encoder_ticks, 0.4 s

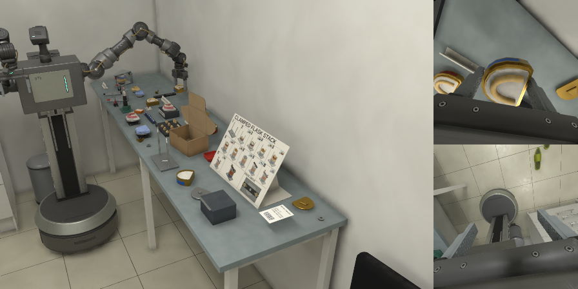R joints 142 31 -89 126 -84 53 -171, 342 -181 350, 0 0 -100, 0 -100 0, 110. L joints 22 127 -83 82 -37 40 2, 58 813 127, 0 1 -100, 92 40 0, 77. Torso joints 700. Base. Camera 2501 -119 1039, -80 39 -46, 45 90 -1
3667,2395,1037,3482,1096,2646,105,110,2294,3493,1107,2985,1626,2501,2073,77,700,0,0,2048

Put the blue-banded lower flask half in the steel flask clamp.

3667,2396,1037,3482,1096,2645,104,110,2319,3555,1266,3194,1519,2401,2391,62,700,0,0,2048
